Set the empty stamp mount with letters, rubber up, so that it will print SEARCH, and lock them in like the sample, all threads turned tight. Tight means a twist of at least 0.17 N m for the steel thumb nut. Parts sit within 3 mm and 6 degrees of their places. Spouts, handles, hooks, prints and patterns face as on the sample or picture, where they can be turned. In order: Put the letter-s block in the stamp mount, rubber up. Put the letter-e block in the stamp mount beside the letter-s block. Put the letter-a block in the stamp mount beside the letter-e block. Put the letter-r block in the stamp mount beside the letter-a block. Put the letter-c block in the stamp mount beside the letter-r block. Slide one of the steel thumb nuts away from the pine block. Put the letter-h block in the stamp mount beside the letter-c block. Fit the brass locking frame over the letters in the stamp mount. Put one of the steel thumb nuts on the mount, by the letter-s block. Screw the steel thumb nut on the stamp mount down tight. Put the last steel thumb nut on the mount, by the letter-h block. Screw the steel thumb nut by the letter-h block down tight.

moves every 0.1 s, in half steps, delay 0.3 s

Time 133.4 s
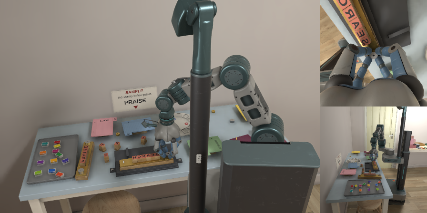C531 R496715514500600500587500550020t500480657i520500656m500519657r480500657e556614495

R502490498500386500500t500498500m500502500r498500500
R500496500500380500500t500498500i502500500m500503500r498500500
R500498500500378500500t500498500
R500498500500378500500i502500501r499500500
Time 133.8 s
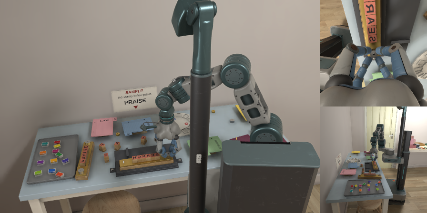C531 R496713514500600500555500583024t500478657i521500657m500521657r479500657e556612495

R502500500500380500500e500502500
R500502500500380500500
R500500500500378500500
R500500500500378498500
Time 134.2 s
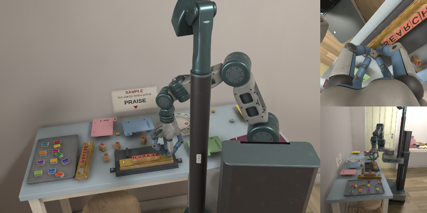C531 R496712514500600500471500596029t500476657i523500657m500524657r477500657e557611495

R500500500500378498500
R500500500500380500500
R500500500500380500500
R500500500500378500500
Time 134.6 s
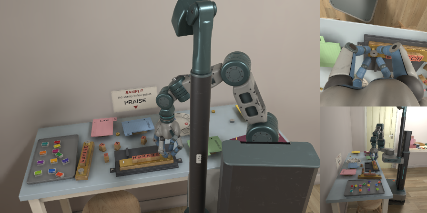C531 R497712514500600500407500538029t500476657i524500658m500524657r476500657e556611496

R500500500500378500500r499500500
R500500500500378500500
R500498500500380500500
R500500500500380500500e503504497
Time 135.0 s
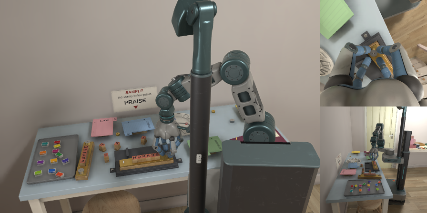C531 R496712514500600500412500452029t500476657i524500658m500524657r476500657e556610496

R500502500500378500500
R502504498502378500500
R500508500502380500500
R500512500500388500500
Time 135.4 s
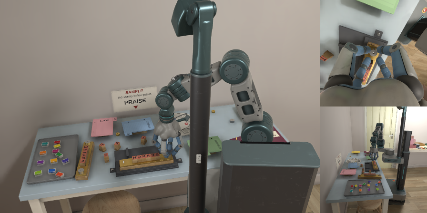C531 R496713514500600499492500400029t500476657i524500658m500524657r476500657e555610496

R500510500500416500500
R500506500500448500500
R500502500500476500500
hold
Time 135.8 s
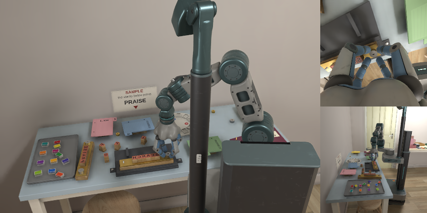C531 R497714514500600500568500427029t500476657i524500658m500524657r476500657e554610497

hold
hold
hold
hold
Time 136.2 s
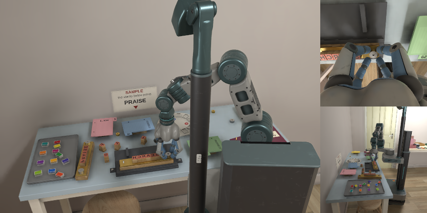C531 R496715514500600500580500439029t500476657i524500658m500524657r476500657e554610497

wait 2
R500502500500514500500t500505500i495500500m500496500r504500500
R500502500500534500500
R500502500500568500500t500505500i495500500m500496500r504500500
R500502500500598500500t500501500i498500499m500499500r501500500
R500500500500616500500t500504497i493500496m500494497r505500497
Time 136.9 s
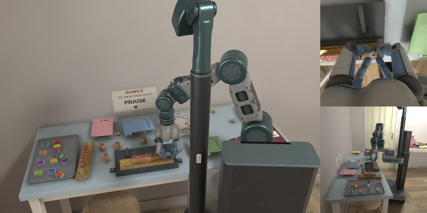C531 R496715514500600500575500434025t500478658i522500658m500522657r477500657e554610497

R500500500500620500500t500508496i488500494m500489495r510500495
R500500500500622500500t500509495i487500493m500488493r512500494e505510495
R500500500500622500500t500508496m500488494r511500495
R502500500500622500500r510500495
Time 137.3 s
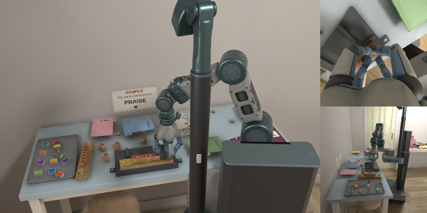C531 R496715514500600500513500401021t500480657i520500657m500520657r480500657e554610497

R500500500500622500500t500507497i488500494
R500498500500622500500
R500498500500620500500
R500498500500620500500
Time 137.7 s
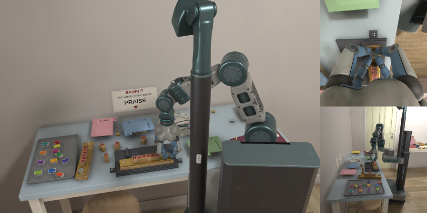C531 R496716514500600500431500428020t500481656i520500657m500519656r481500656e555611496

R500498500500622500500
R500498500500622500500
R500498500500622502500
R500498500500622502500
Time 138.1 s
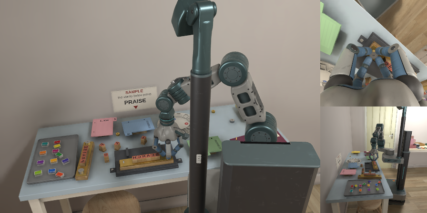C531 R496716514500600500400500508020t500481657i519500657m500519656r481500656e555611496

R500498500500620500500e503508495
R500498500500620500500
R500498500500622502500
R500498500500622502500
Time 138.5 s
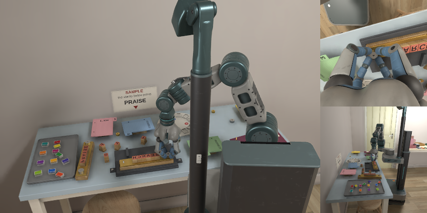C531 R496716514500600500443500582020t500481657i519500657m500519656r481500656e555612496

R500498500500622500500
R500498500500620500500
R500498500500612500500
R500498500500582500500
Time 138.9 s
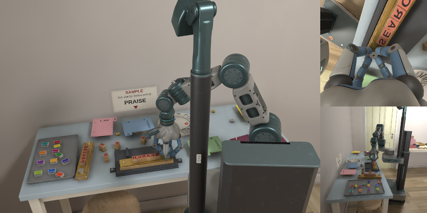C531 R496716514500600500528500596020t500481657i519500657m500519656r481500656e555613495

R500498500500550500500
R500498500500524500500
Rt500506498i490500496m500491496r508500497
Rt500505498i492500497m500493497r506500498
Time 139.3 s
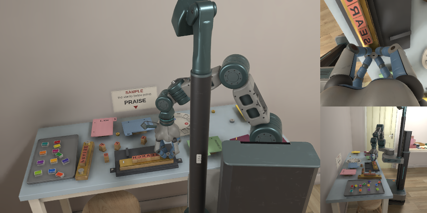C531 R496716514500600500583500556020t500481657i519500657m500519656r481500656e555613495

hold
Rr506500497
R500498500500492500500t500502499i496500498m500496498r503500498
R500494500500478500500t500501500i500500499m500499500r500500499
R500490500500452500500t500498500i502500500m500502500r498500500e507500495
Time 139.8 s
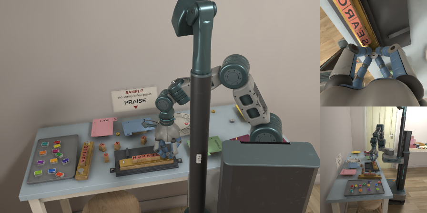C531 R496716514500600500587500550021t500480657i520500657m500520657r480500657e555613495

R500486500500416500500t500497500i502500500m500503500r498500500e509498496
R500488498500392500500e507496497
R500494500500382500500t500498500i502500500
R502498500500378500500t500499500i502500500r498500501
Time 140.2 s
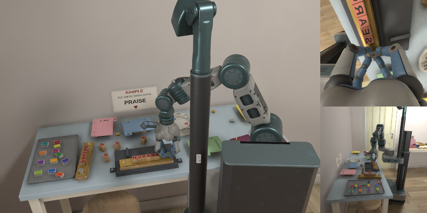C531 R496714514500600500564500577024t500479657i521500657m500521657r479500656e556613495

R502500500500378500500t500499500m500501500
R500500500500378500500
R498500500500378500500
R500500500500380498500
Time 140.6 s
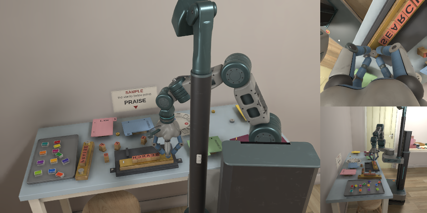C531 R497713514500600500482500598028t500476657i523500657m500523657r477500657e557612495

R500500500500380498500
R500500500500378500500
R500500500500378500500
R500500500500378500500
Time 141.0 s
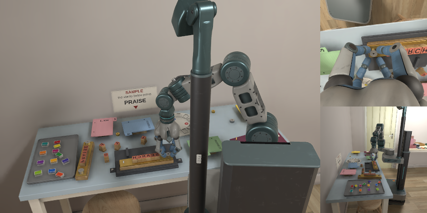C531 R496713514500600500418500557029t500476657i524500657m500524657r476500657e556611496

R500500500500378500500
R500500500500378500500e500502498
R500498500500380500500
R500500498502380500500
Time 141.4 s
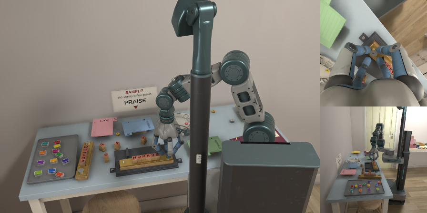C531 R496713514500600500408500462029t500476657i524500657m500524657r476500657e556610496

R500500500502378500500
R500502500500378500500
R500502500500378500500
R500506500500380500500
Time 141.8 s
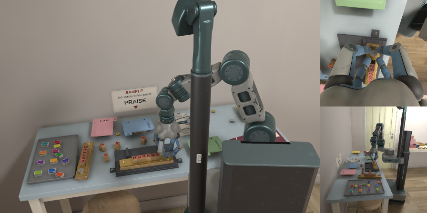C531 R496713514500600500471500404029t500476657i524500657m500524657r476500657e556610496

R500510500502382500500
R500510500502400500500
R500508500500432500500
R500504500500464500500
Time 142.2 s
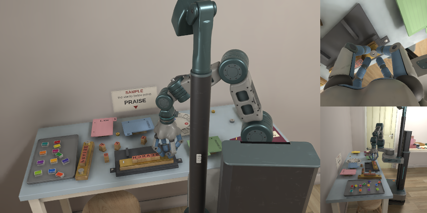C531 R496714514500600500555500417029t500476657i524500657m500524657r476500657e554609497

R502502500500486500500
hold
hold
hold
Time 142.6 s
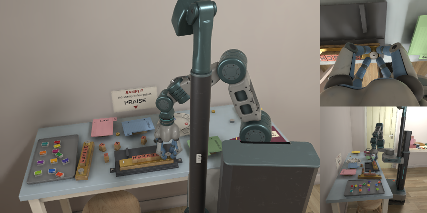C531 R496715514500600500580500439029t500476657i524500657m500524657r476500657e554610497

R500500500500516500500t500504500i496500500m500496500r505500500
R500498500500534500500e502504498
R500498500500568500500t500504500i496500500
R500498500500598500500t500501499i498500499r502500499
R500500500500616500500t500504498i494500497m500495498r507500497
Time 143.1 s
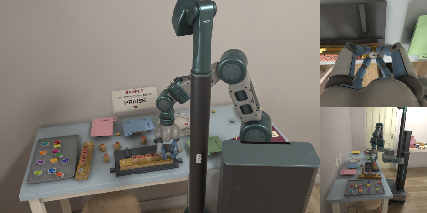C531 R497715514500600500577500436028t500477657i523500657m500523657r477500657e554609497

R500500500500620500500t500507497i489500495m500490495r512500494
R500500500500622500500t500508496i488500494m500488494r513500493e503508497
R500498500500622500500t500507497r512500494
R500498500500622500500m500490495
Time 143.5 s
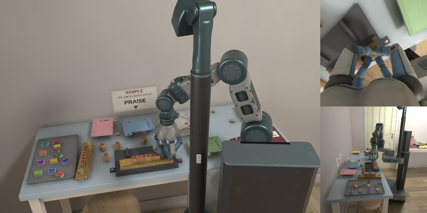C531 R496715514500600500524500403022t500480657i520500657m500520657r480500657e554610497

R500498500500622500500
R500498500500622500500
R500498500500620500500
R500498500500620500500
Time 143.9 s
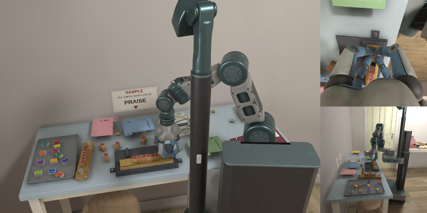C531 R496715514500600500431500427019t500481656i519500656m500519656r482500657e555611496

R500498500500622502500
R500498500500622502500e505506495
R500498500500622500500
R500498498500622500500
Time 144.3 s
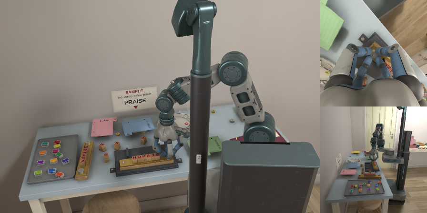C531 R496715514500600500400500496019t500481656i519500656m500519656r482500657e554611496

R500500500500622500500
R500498500500622502500
R500498500500622502500
R500498500500620500500e505508495
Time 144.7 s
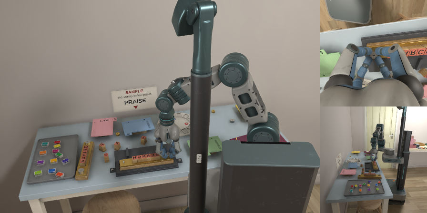C531 R496715514500600500443500582019t500481656i519500656m500519656r482500657e555612496

R500498500500620500500
R500498500500620500500
R500498500500612500500
R500498500500584500500
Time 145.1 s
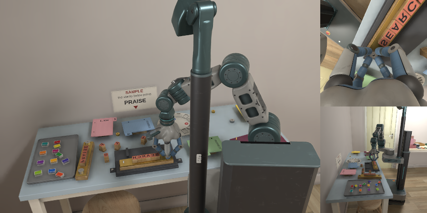C531 R496716514500600500517500599019t500481656i519500656m500519656r482500657e555613495

R500498500500552500500
R500498500500524500500
Rt500505498i491500496m500492496r510500495
Rt500503498i493500497m500494497r507500496
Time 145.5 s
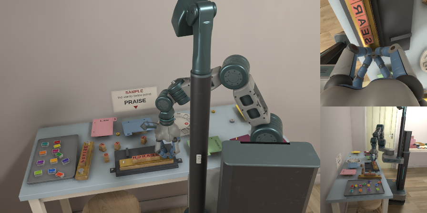C531 R496715514500600500581500559019t500481656i519500656m500519656r482500657e555614495

hold
hold
R500496500500486500500t500502500i496500499m500497499r504500499
R500492500500466500500t500500501i499500500m500499500r500500501
R500488500500432500500t500498500i502500500m500502500r498500500
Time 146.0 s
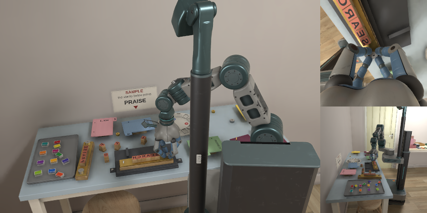C531 R496715514500600500587500550019t500481656i519500656m500519656r481500656e556614495

R500486500500402500500m500503500
R500490500500386500500t500497500i504500500r497500500
R502496500500380500500m500503501r497500501
R500500500500378500500t500498501i503500501m500502501r497500501
